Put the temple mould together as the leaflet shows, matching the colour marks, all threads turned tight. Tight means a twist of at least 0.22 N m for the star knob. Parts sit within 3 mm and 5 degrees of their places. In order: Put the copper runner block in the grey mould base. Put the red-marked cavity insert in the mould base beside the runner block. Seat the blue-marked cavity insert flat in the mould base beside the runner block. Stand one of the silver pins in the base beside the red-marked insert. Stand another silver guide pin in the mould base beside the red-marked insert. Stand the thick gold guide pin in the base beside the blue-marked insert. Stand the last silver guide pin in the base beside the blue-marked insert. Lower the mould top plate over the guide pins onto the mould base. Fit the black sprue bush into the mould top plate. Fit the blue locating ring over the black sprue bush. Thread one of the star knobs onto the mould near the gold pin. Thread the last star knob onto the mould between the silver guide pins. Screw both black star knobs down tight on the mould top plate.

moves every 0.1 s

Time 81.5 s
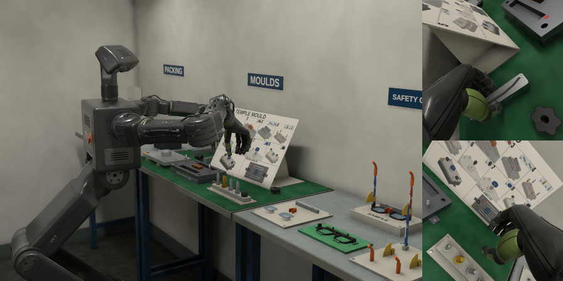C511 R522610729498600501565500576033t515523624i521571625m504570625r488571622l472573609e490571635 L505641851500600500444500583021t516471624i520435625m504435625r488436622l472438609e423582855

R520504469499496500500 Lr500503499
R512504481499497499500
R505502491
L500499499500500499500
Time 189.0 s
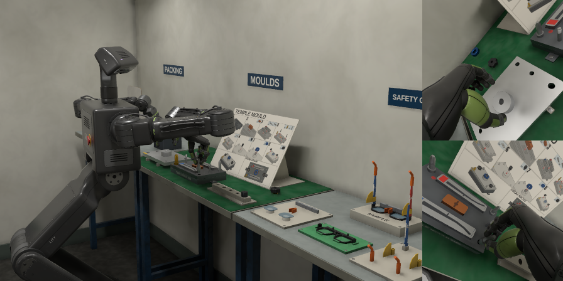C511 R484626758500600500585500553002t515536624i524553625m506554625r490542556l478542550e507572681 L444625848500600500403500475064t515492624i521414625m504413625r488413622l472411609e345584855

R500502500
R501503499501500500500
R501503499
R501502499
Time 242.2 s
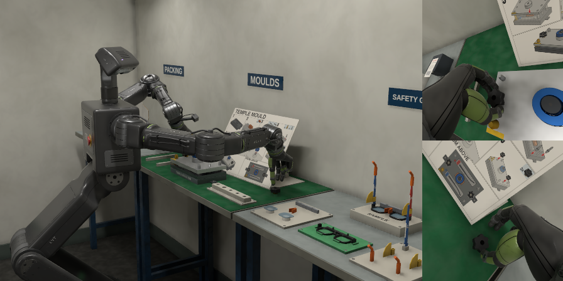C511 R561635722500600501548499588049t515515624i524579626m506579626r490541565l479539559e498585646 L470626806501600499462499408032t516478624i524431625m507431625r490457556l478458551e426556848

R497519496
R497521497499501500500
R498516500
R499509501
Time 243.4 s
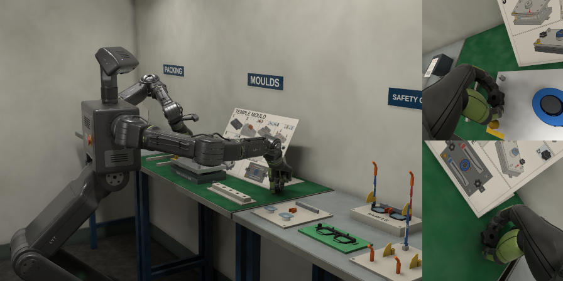C511 R560645721500600500549500587034t515522624i524572625m506571625r490541566l479539560e497589646 L470626806501600499462499408032t516478624i524431625m507431625r490457556l478458551e426556848

Rt500501500i500499500m500499500
Rt501507499i499496500m500497499r500500499l500500499
Rt501513497i499493499m500494498r500500497l501500497
Rt501517496i499491498m500492497
Rr500500497l501500497
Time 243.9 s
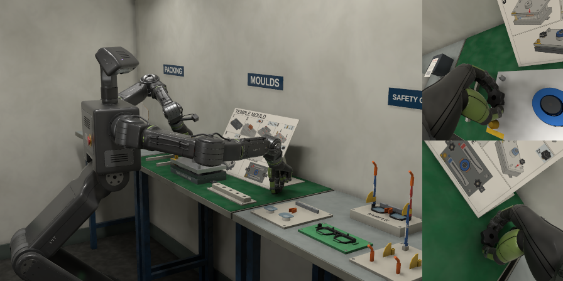C511 R560645721500600500549500587031t515524624i524571626m507570625r490540564l479539557e497589646 L470626806501600499462499408032t516478624i524431625m507431625r490457556l478458551e426556848

Rt501517496i499490498m499491498r500500497
Rl500500498
Rr500500497l500500498
Rm500493498l500500498
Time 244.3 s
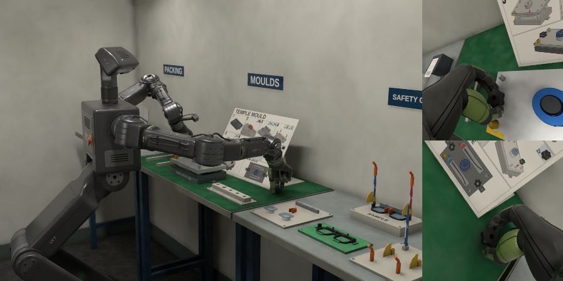C511 R560645721500600500549500587031t515524624i524571626m506569625r491540560l479539555e497589646 L470626806501600499462499408032t516478624i524431625m507431625r490457556l478458551e426556848

R498497501r500500497l500501498
R496488502500498499500
R493476505500494499500
R485464510500485500500r499501498l500501498
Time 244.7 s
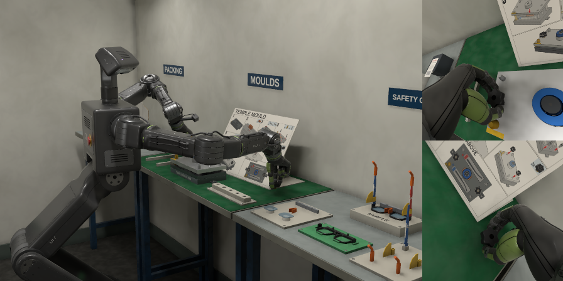C511 R558638722501600500543500590031t515524624i524571626m506569625r491540558l479540553e497587645 L470626806501600499462499408032t516478624i524431625m507431625r490457556l478458551e426556848

R476457516500477500500
R466460522500473500500e505486507
R459469528500470500500
R453481532500470500500r500502499l500501499
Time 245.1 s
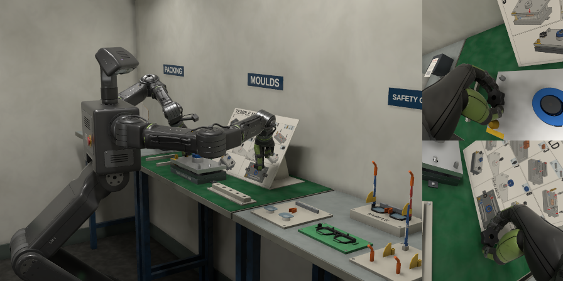C511 R543623733501600500502500600031t515524624i524571626m506569625r490541557l478541551e499582648 L470626806501600499462499408032t516478624i524431625m507431625r490457556l478458551e426556848

R450491534500471501500
R450497534500472501500 Lm499506498
R450499535500472500500
R450499535500473500500e511500529
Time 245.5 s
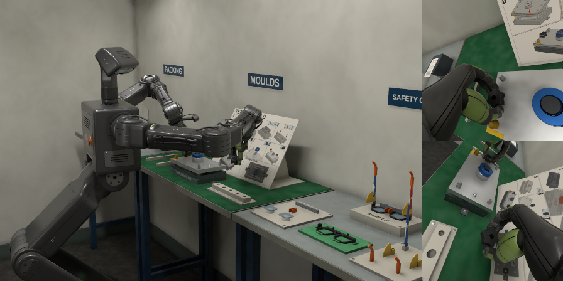C511 R520622748501600500460500592031t515524624i524571626m506569625r490543556l478542550e503584657 L471626806501600499462499408032t516478624i524431625m506431625r490457556l478458551e426556848

R450499534500473500500e510500531
R452500532500474500500e510501536
R455502530500476501500e508502536
R466503523500482500500
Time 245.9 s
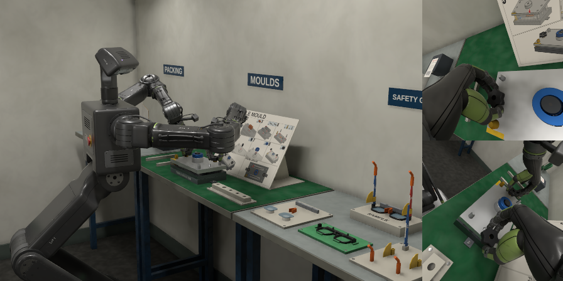C511 R500623761501600500429500570031t515524624i524571626m506569625r490543556l478542550e507584672 L470626806501600498461499408032t516478624i524431625m506431625r490457556l478458551e426556848

R477504516500488500500
R488504507500494500500
hold
hold
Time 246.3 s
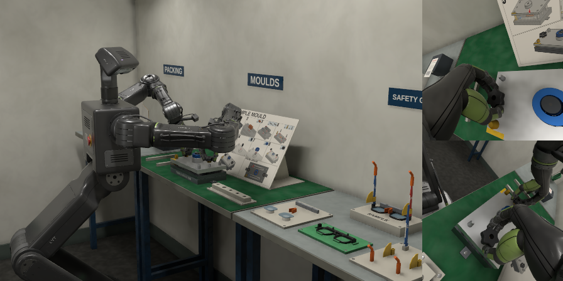C511 R496624764501600500423501564031t515524624i524571626m506569625r490543556l478542550e507585677 L471626806501600498461499408032t516478624i524431625m506431625r490457556l478458551e426556848

R500499500500500501500
hold
hold
hold
R500500499
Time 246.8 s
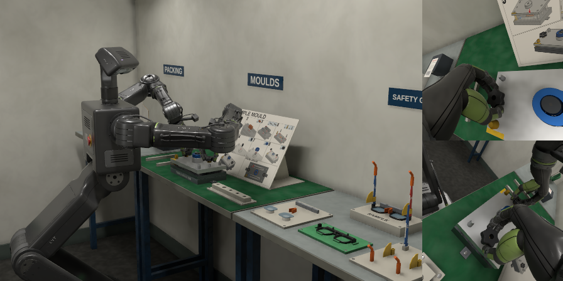C511 R496624764500600500423500564031t515524624i524571626m506569625r490543556l478542550e507585677 L471626806501600498462499408032t516478624i524431625m506431625r490457556l478458551e426556848

R501502497
R502503497500500501500
R502503497501500502500
R502503498
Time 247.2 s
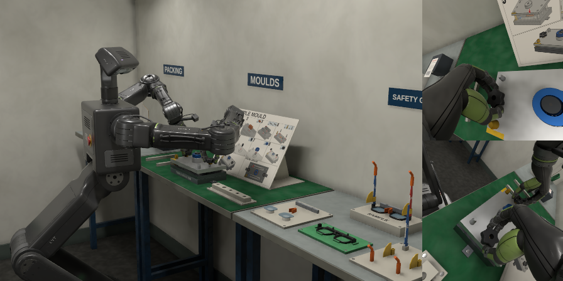C511 R497626763499600501423498564031t515524624i524571626m506569625r490543556l478542550e507586676 L471626806501600498462499408032t516478624i524431625m506431625r490457556l478458551e426556848

R501503500
R499503502 Lt500483496
R498503502
R499504502
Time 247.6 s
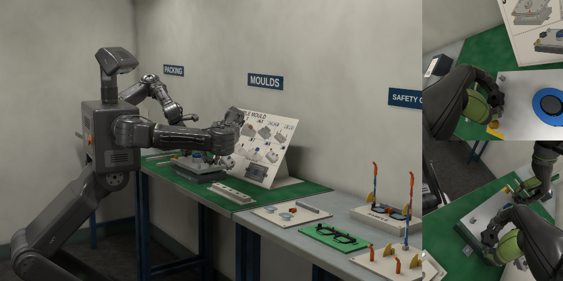C511 R497627763498600502423498564031t515523624i524570625m506569625r490543556l478542550e507587676 L471626806501600498462499408032t515478624i524431625m506431625r490457556l478458551e426556848

R499499500 L499499500
R499499499
hold
hold
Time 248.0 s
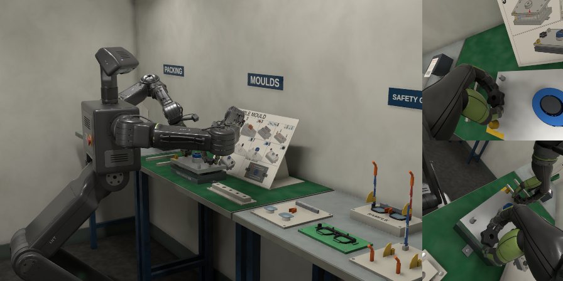C511 R497626763498600501423498564031t515524624i524570626m506569625r490543556l478542550e507587676 L471626806501600498462499408032t515478624i524431625m506431625r490457556l478458551e426556848

hold
hold
R499500499
R499499499
hold
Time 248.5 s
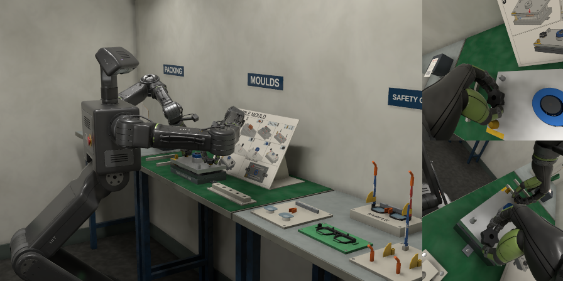C511 R497626763498600501423498564031t515524624i524570626m506569625r490543556l478542550e507587676 L471626806501600498462499408032t515478624i524431625m506431625r490457556l478458551e426556848

R499498499
hold
R499498500
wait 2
R498498501
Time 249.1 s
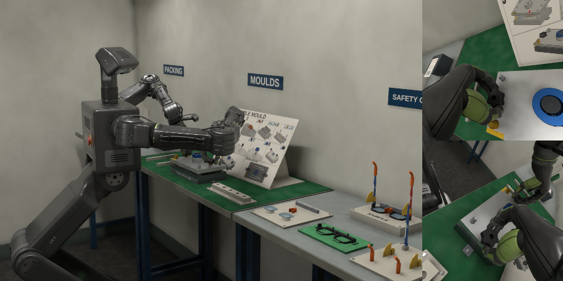C511 R497626763498600501423498564031t515524624i524570626m506569625r490543556l478542550e507587676 L471626806501600498462499408032t515478624i524431625m506431625r490457556l478458551e426556848

R497497504499500499500 Lt501483496m501505499
R497497505498500499500
R497498505498500499500
R497499504498500499500
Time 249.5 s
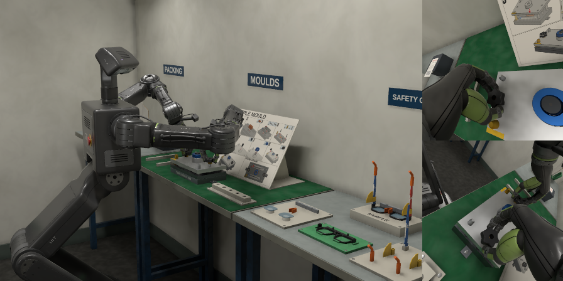C511 R497625765499600499423500564031t515524624i524570626m506569625r490543556l478542550e507586679 L470626806501600498462499408032t515478624i524431625m507430625r490457556l478458551e426556848

R498500503
R499501502
hold
R499500501
